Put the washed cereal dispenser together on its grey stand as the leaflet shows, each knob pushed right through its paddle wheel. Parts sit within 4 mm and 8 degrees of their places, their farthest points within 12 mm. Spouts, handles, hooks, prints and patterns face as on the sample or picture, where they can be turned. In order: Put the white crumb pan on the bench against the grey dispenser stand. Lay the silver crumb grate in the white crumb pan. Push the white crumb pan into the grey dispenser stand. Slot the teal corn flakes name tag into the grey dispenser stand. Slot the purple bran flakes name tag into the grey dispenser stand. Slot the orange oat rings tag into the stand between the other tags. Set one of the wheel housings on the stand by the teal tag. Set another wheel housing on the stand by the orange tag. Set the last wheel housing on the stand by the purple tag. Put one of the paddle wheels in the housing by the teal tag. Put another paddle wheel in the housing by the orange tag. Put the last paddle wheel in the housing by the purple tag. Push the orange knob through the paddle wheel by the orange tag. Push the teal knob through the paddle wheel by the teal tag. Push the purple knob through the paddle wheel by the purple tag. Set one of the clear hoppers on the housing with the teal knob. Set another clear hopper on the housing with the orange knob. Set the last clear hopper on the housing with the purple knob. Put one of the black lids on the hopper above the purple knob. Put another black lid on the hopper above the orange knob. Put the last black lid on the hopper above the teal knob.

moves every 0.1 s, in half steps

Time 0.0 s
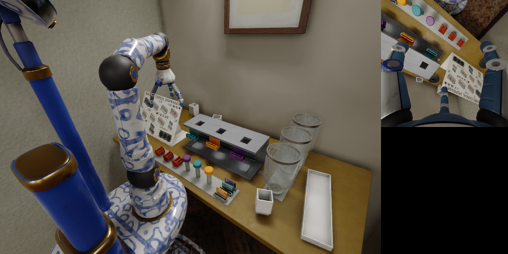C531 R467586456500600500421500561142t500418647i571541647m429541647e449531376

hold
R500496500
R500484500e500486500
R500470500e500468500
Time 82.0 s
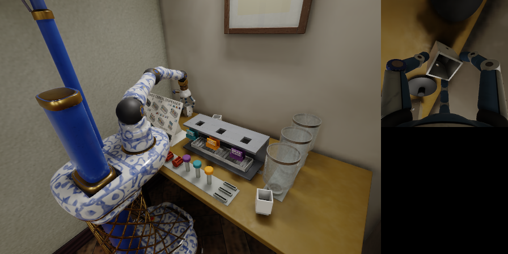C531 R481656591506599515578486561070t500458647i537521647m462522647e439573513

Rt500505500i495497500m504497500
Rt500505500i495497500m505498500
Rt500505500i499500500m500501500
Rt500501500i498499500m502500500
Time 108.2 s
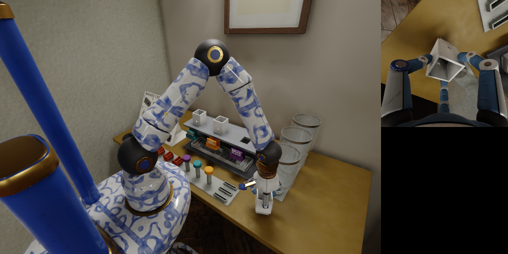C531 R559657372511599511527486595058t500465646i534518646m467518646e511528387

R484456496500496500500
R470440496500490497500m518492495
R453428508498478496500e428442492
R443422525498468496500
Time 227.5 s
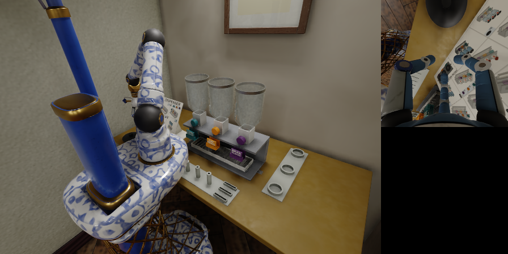C531 R413637515500600500568500574044t500470646i526515647m474515646e458523470

R430560519
R428562521
R428562521
R430562519e447562538
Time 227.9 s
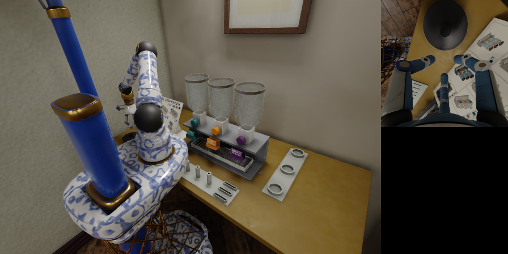C531 R395652520501600500568500574044t500470646i526515647m474515646e446535481

R435556516
R445550514
R461534510
R476522505
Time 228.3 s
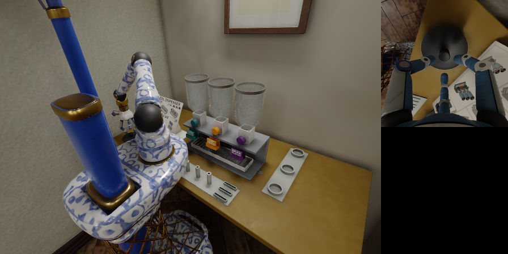C531 R385661522501600500568499574044t500470646i526515647m474515646e437547486

hold
R499502501
hold
hold
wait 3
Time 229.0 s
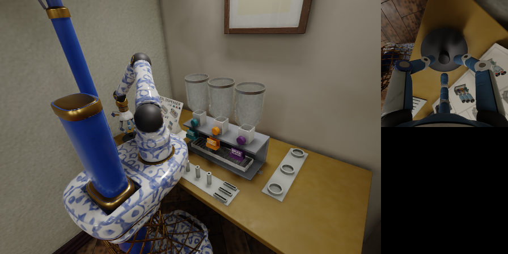C531 R384662523501600500568499574044t500470646i526515647m474515646e436548487

R497514500t500504500i496498500m504498500
R494532500
R494536500t500504500i496497500
R500532500t500504500i496497500m504498500
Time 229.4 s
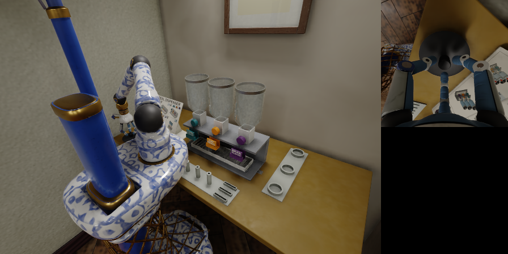C531 R383668523501600500568499574036t500474646i522513647m477513646e434551488

R501518501t500504500i496497500m504498500
R500506500500500500500t500504500i495498500m504498500
Rt500504500i495498500m504498500
Rt500504500i495498500m504498500
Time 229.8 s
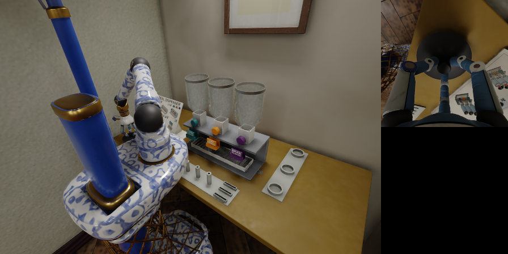C531 R384670523501600500568499574026t500479646i518510647m481511646e433553488

Rt500504500i495497500m504498500
Rt500502499i496497498m503498499
Rt500508496i489493493m510494494
Rt500514493i482489489m518490490
Rt500516492i480488487m520489488
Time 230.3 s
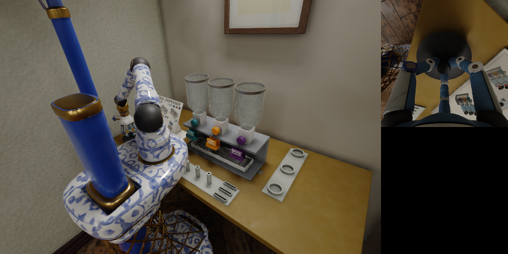C531 R384670523501600500568499574022t500481646i515509646m483510646e433553488

Ri481489488m519489489
hold
hold
R508482494
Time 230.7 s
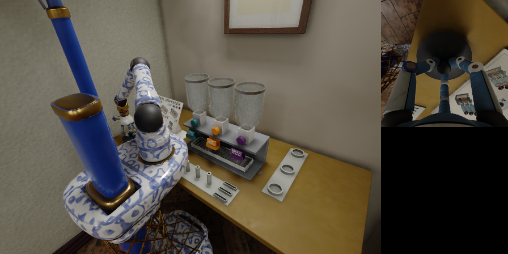C531 R384670523501600500568499574021t500481646i515509646m484509646e433553488

R518462487
R533438479e538446483
R546420475
R554412471
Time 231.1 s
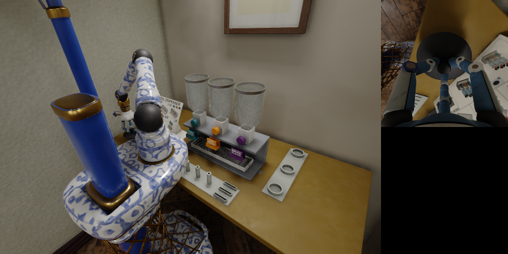C531 R389660520501600501567499574021t500481646i515509646m484509646e440541484

R557410468
R560410468
R561412470
R561414470e553440437
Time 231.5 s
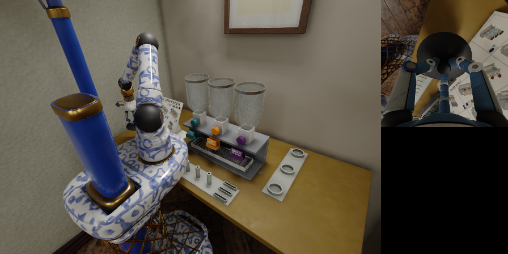C531 R403639512500600501568499574021t500481646i515509646m484509646e452524472

R561414467e550442432
R563414465e543444422
R564414467
R563416468
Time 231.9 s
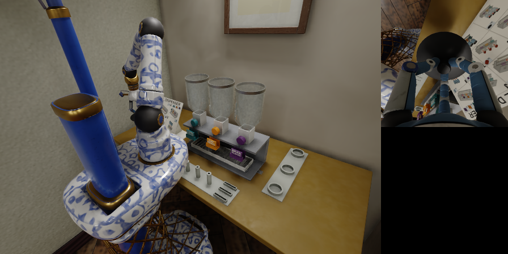C531 R416620505500600501568499574021t500481646i515509646m484509646e461511454

R564416467
R564416464
R565416463
R565418463
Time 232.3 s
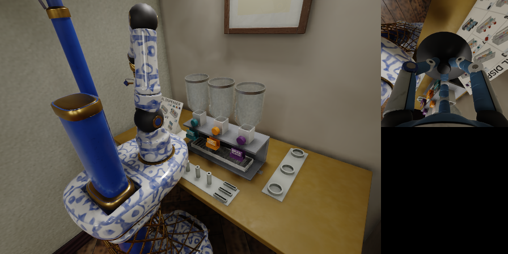C531 R430602497500600501568499574021t500481646i515509646m484509646e458502430

R565420463
R564420461i482488489
R565420460
R567420458
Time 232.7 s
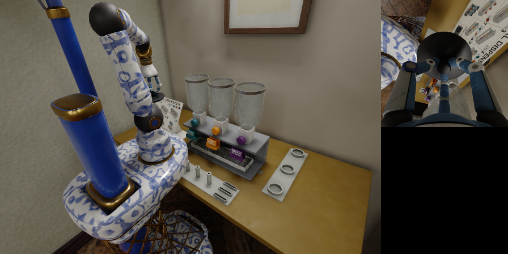C531 R444585489500600501568500574021t500481646i515509646m484509646e436501409

R568422460
R569422458
R571424457
R571426457
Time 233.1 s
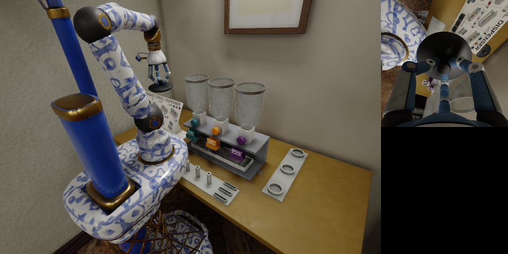C531 R458568479500600501568500574021t500481646i515509646m484509646e430503402

R574430457
R582440456
R591450459
R598466463
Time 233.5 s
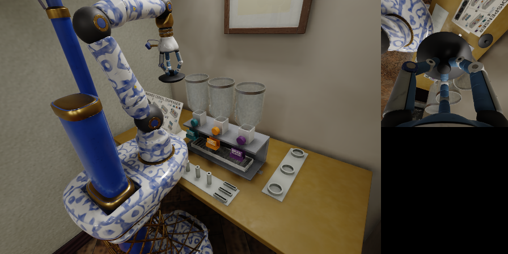C531 R476555470500600501568500574021t500481646i515509646m484509646e431503402

R602482464
R605490464
R606494463
R606496463
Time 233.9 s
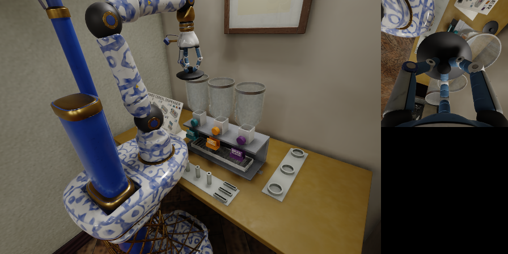C531 R495553463499600501568500574021t500481646i515509646m484509646e439501406

R606498463
R606498463
R606498460
R606498460
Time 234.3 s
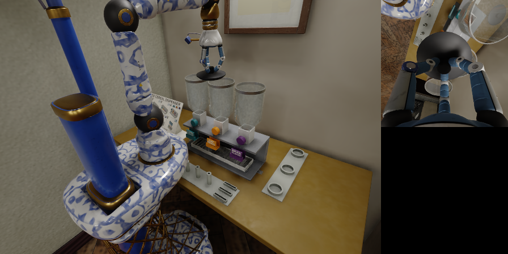C531 R517553454499600500568500574021t500481646i515509646m484509646e451500412

R606500460
R606502460
R603506460
R595512463
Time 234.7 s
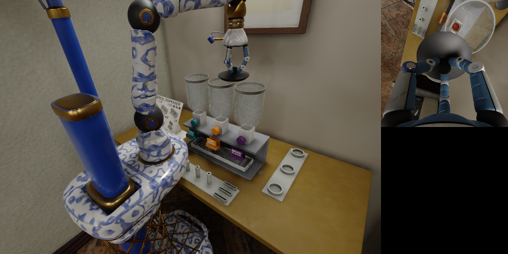C531 R542553445499600500568500574021t500481646i515509646m484509646e466501418

R582518468
R560520477
R538516486
R517508494
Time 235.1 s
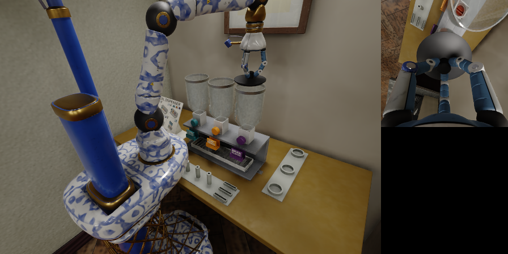C531 R555557439499600500568500574021t500481646i515509646m484509646e477504420

hold
hold
R500498500
hold
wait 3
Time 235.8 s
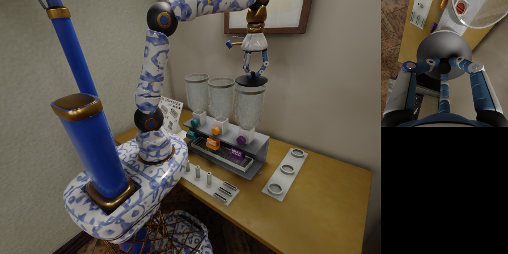C531 R556557439500600500568500574021t500481646i515509646m484509646e477504420

R500512500
R501524501499500501500
R500526503
R500524503
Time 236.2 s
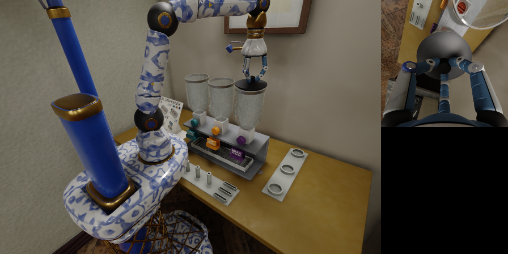C531 R556562439499600499568501574021t500481646i515509646m484509646e478504420

R500520500
R500516500
R501512499
hold
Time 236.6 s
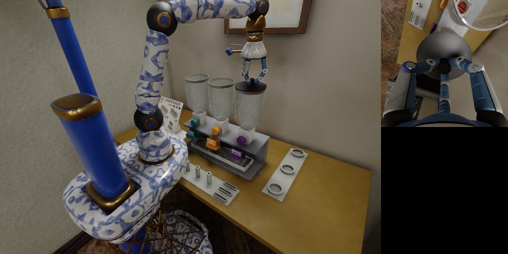C531 R556564439500600499568501574021t500481646i515509646m484509645e477504420

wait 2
R501504501t500508497i491494496m509494496
R501502501t500501500i499500500m501500500
R501502499t500499500i501500500m499500500
R501502499t500499500i501501500m499501500
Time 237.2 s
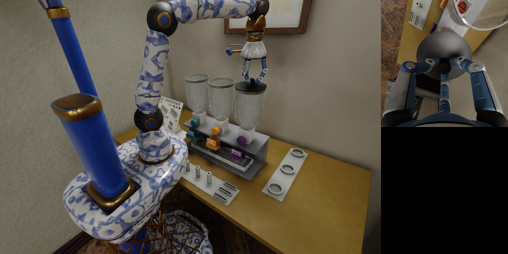C531 R556564439499600499568501574024t500479646i517510647m483510646e477504420

Rt500498499i501501499m498501499
Rt500498500i502501500m498501500
Rt500496500i503502500m497502500
Rt500497500
Rt500498500i503502500m498501500
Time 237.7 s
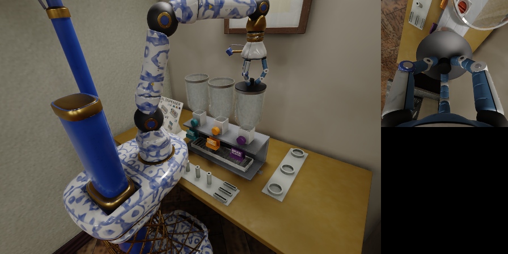C531 R556564439499600499568501574031t500475646i520511646m480512646e477504420

Rm498501501
R500498500t500497501i504502500m496502501
R500488500t500495501i505503501m495503501
R499474501i504503500
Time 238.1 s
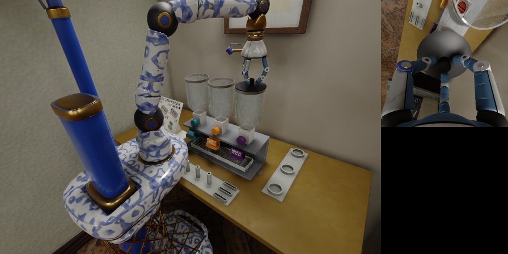C531 R556563439499600499568501574040t500472647i524514647m476514647e477504420

R497464506t500497500
R496458516i501501500
R490462537
R486474558501500501500m499500500
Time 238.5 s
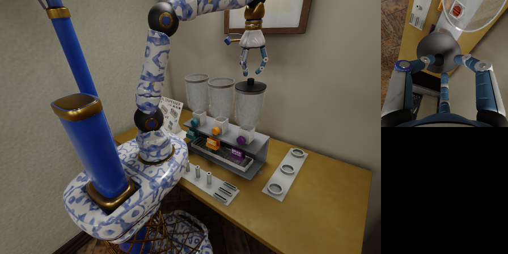C531 R555554445499600499568501574044t500470647i526515647m474515647e478504421

R484492584
R486508599503500500500
R486518605
R485524604503500500500
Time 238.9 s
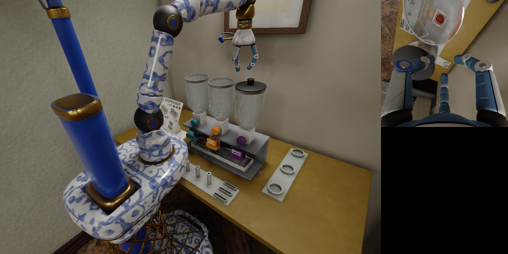C531 R552557467499600500568500574045t500470647i526515647m474515647e480506427

R485530604
R485536601504500498500
R480546594e514512526
R473556587504500498500e509510525
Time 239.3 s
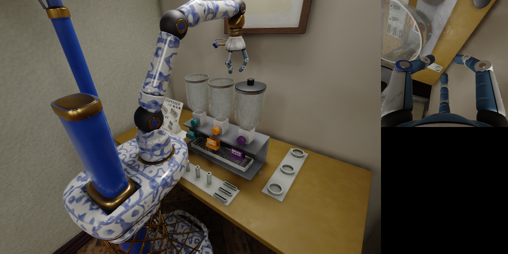C531 R548564486500600501568499574045t500470647i526515647m474515647e484509435

R468566577
R463572572506500500500
R461574568
R460576564504500498500
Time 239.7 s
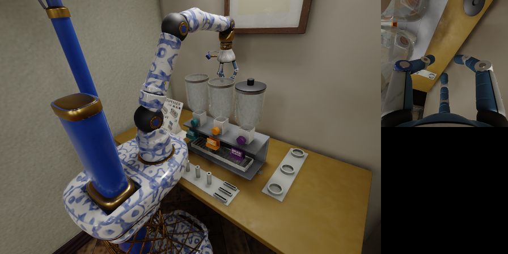C531 R540582504500600504568497573045t500470647i526515647m474515647e484511441

R461578562504500498500
R458576559
R454576558504500498500
R449576554504500498500
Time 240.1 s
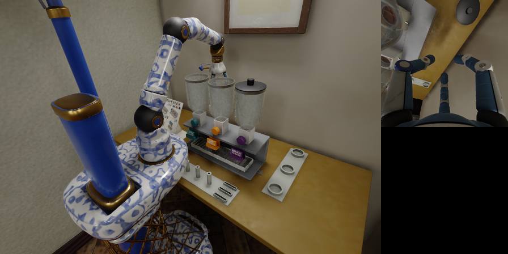C531 R530599517501600506568495573045t500470647i526515647m474515647e484515448

R444578548504500498500
R441580546
R439578544503500500500
R441576543506500500500
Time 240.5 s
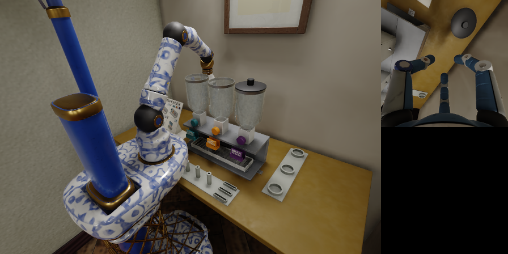C531 R518616528502600508568493573045t500470647i526515647m474515647e483519456

R446572540
R452564534
R464546524
R478528515503500500500
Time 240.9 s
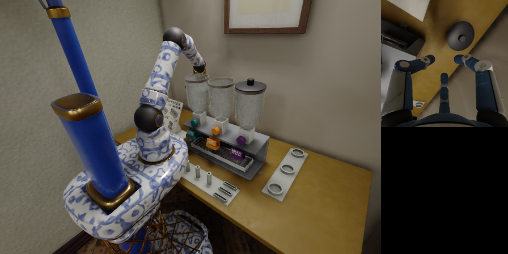C531 R508629535502600509568492573045t500470647i526515647m474515647e481523464

R490512507
hold
hold
hold
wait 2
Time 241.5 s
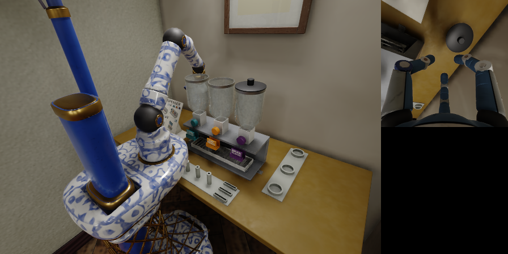C531 R508630535502599510568491573045t500470647i526515647m474515647e481524464

B501506500
B503516500
B505527500
B506536500
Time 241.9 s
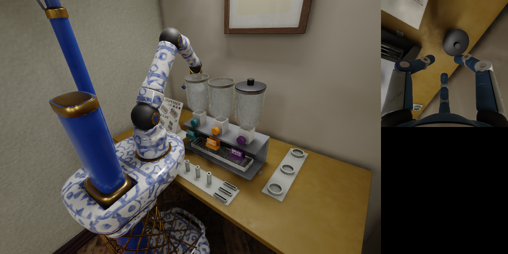C531 R502630541502599510568491573045t500470647i526515647m474515647e476524469

B508544499
B509549499
B509551500
B509551500
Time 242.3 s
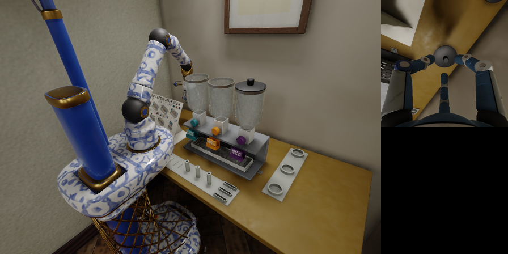C531 R488630558502599510568491573045t500470647i526515647m474515647e463524485

B509548500
B508543500
B506535500
B504526499
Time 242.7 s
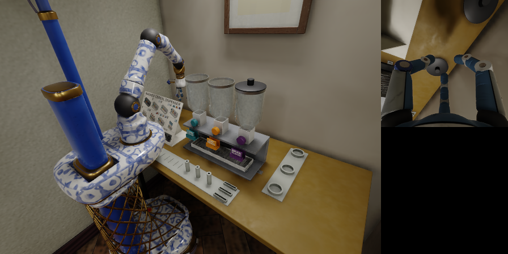C531 R476630571502599510568491573045t500470647i526515647m474515647e450524499

B503515499
hold
hold
hold
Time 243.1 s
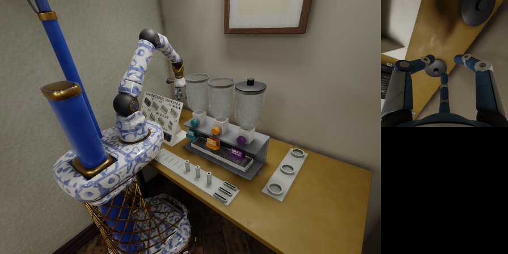C531 R475630572502599510568491573045t500470647i526515647m474515647e447524502

hold
hold
hold
R495508509
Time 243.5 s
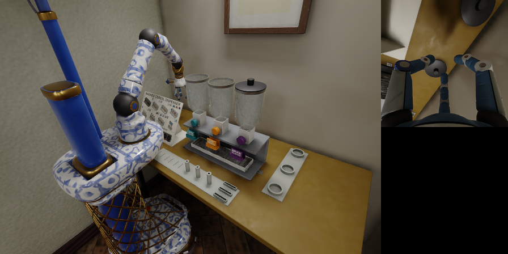C531 R474630573502599510568491573045t500470647i526515647m474515647e447524502

R487518523
R477534542501500499500
R471546558
R466552566504500498500
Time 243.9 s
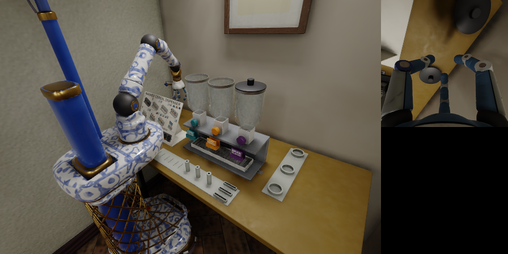C531 R469638583503599511568490573045t500470647i526515647m474515647e446531509

R464554568
R463554566504498498500
R463556569
R463554569504500498500
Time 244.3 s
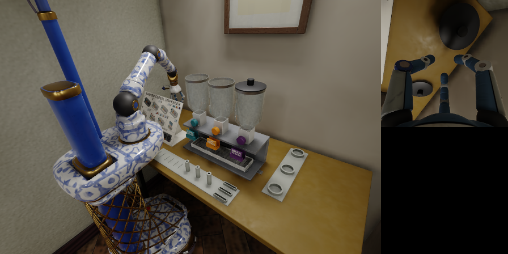C531 R462649596504599512567489573045t500470647i526515647m474515647e443544520

R464554568506500500500
R468550561
R475542550
R483530536
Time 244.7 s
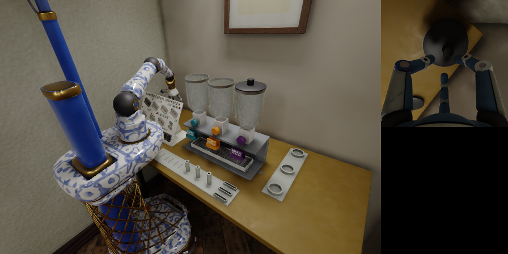C531 R455660610504599514567487573045t500470647i526515647m474515647e439561529

R488518522
R495508509
R500502503501500499500
hold
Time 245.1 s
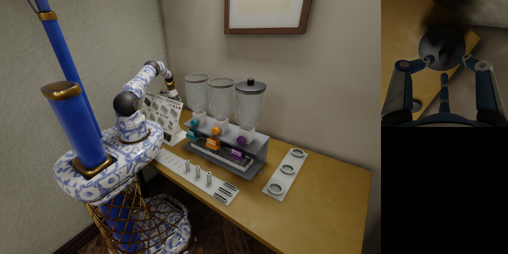C531 R454662612504599515567486573045t500470647i526515647m474515647e437566530

hold
hold
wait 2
R495514506
R489526509
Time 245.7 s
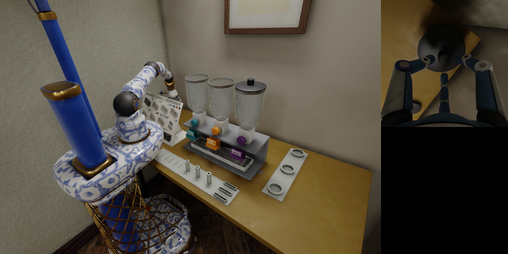C531 R453664613504599515567486573045t500470647i526515647m474515647e437567530

R490532507
R497528503
R500516500
hold
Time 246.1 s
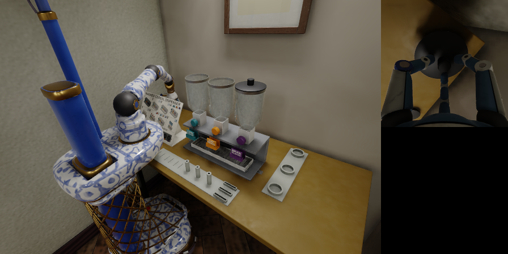C531 R452669614504599515567486573045t500470647i526515647m474515647e436572532

hold
hold
R500504500t500503500i497498500m503499500
R500508500t500505500i495497500m505497500
R500506500t500505500
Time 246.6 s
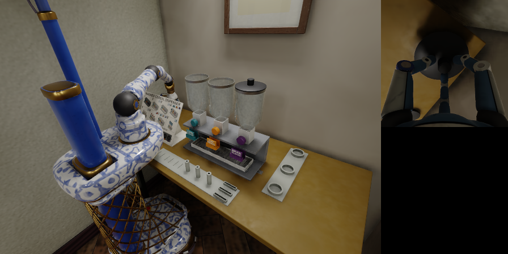C531 R452670614504599515567486573038t500473647i523514647m477513647e436573532

Rt500505500i495497500m505497500
Rt500505500i495497500m505497500
Rt500505500i495497500m505497500
Rt500505500i495497500m505497500
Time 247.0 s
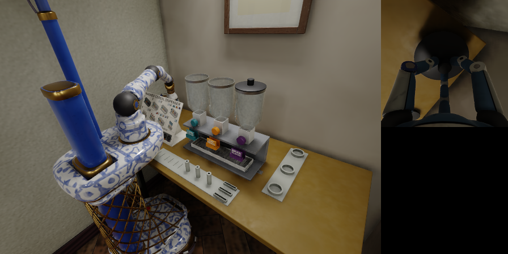C531 R452670614504599515567486573026t500479647i518511647m482510647e436573532

Rt500505500i495497500m505497500
Rt500501499i498499499m502499499
Rt500507497i491494495m510495495
Rt500513494i483490490m517490490
Rt500517492i479488487m521488487
